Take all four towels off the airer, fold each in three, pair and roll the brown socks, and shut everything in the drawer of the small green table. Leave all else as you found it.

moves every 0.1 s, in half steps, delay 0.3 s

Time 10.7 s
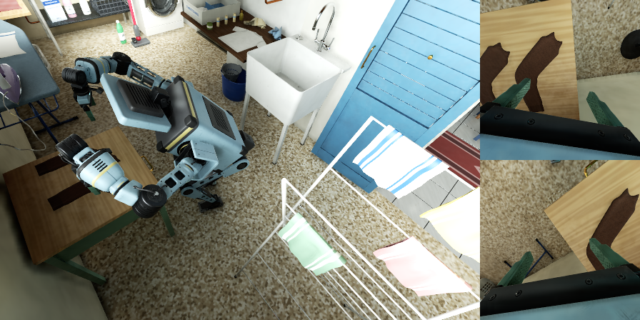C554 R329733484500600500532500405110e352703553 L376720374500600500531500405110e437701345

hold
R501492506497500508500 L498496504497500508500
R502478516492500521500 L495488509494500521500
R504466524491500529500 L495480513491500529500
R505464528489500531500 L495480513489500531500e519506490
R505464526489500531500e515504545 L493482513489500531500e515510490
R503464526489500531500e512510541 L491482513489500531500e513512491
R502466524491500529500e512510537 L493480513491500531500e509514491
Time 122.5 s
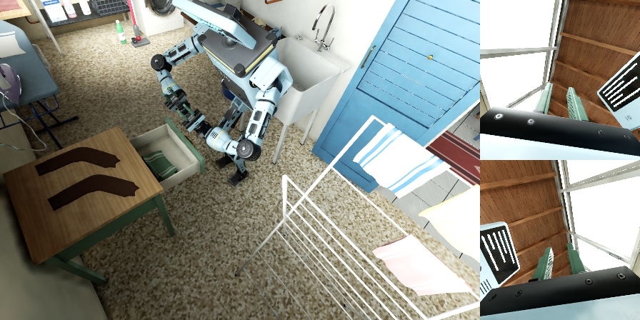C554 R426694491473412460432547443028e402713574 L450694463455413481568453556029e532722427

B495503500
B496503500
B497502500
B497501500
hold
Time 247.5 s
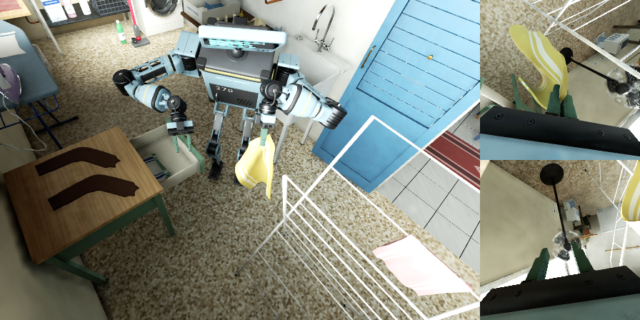C554 R458708410522542412597500524043e379690495 L538680403498584446507447416003e613664435

L455492497509466505500e441456492
L456490499509468505500e441456496
L458492498508468503500e439460498
L456492499508466503500e438460502
L456492499508466503500e436458507
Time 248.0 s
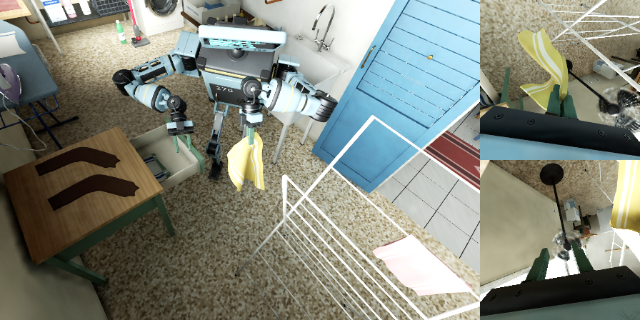C554 R458708410522542412597500524043e379690495 L527678402511589455536454419003e597651431

L456492499508468503500e437462509
L458492498506470503500e441468510
L474496499504480504500e462482506
hold
hold
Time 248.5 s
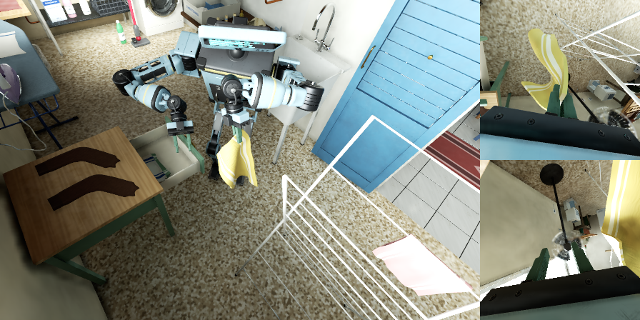C554 R458708410522542412597500524043e379690495 L515676402521592467560461430003e580640432

L502500500500500500500
hold
B500500497
L500500500 B499499488
B498498475
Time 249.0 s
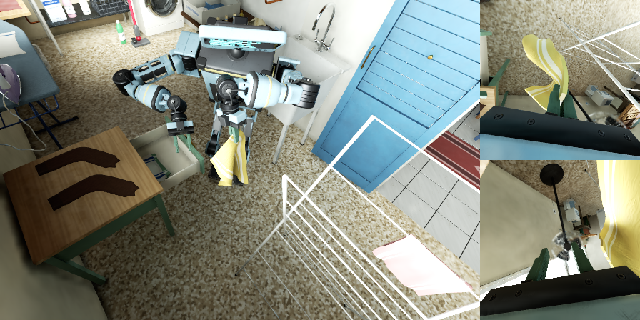C554 R458708410522543412597500524043e379690495 L513676401522593470564463433003e575637433

B498497463
B497496452
B496495443
B495495435
B495495429
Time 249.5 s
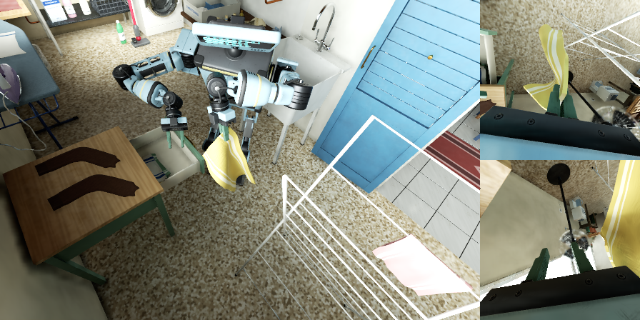C554 R447708416515543411599500516043e376690505 L500676403519593468559463428003e567637430

B495495425
B495494423
B494494423
B494494425
B495494429
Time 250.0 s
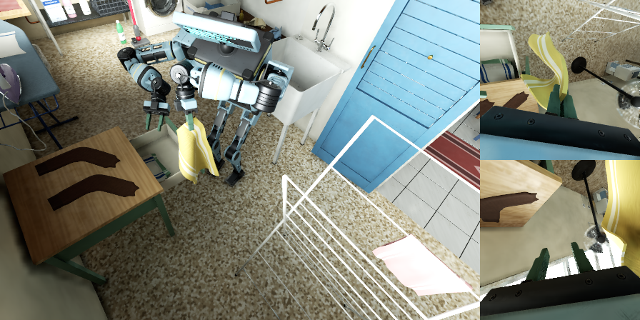C554 R416708441491542410600500490043e370690544 L464676415511593464538463416003e537637424

B496495435
L500500498500502500500 B496496444
B497497454
L502500500 B498497464
B498498476
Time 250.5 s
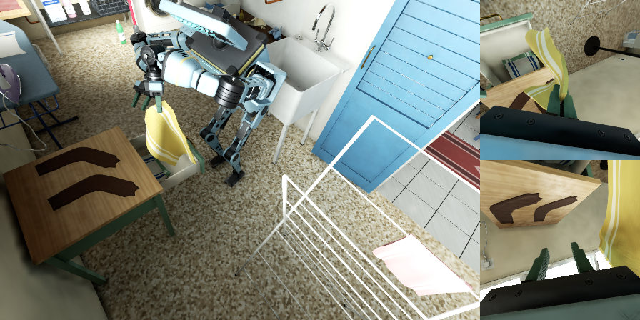C554 R392708475468542415593500464043e375690587 L431676437501593462515463408003e503637426

B499499488
hold
hold
hold
hold
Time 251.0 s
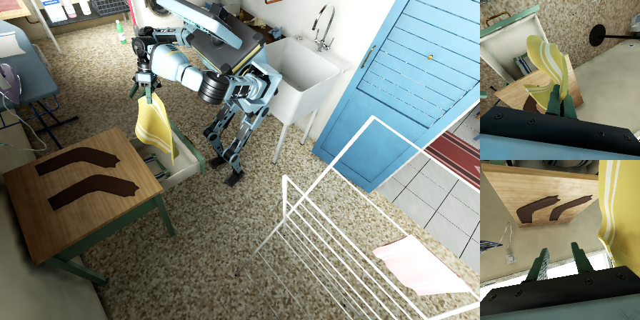C554 R385708489460542419590500455043e381690605 L421676447497593462505463407003e489638430

hold
hold
hold
hold
hold
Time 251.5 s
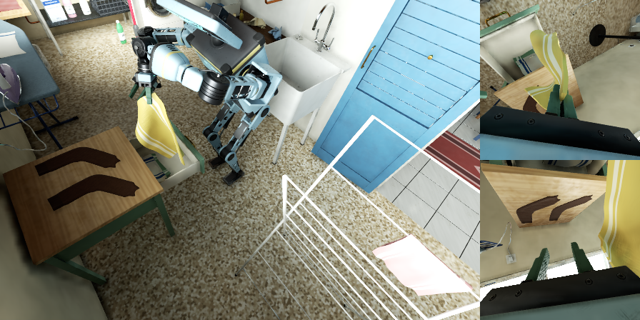C554 R385708488460543419590500455043e381690605 L421676447497593463505463407003e489638430

hold
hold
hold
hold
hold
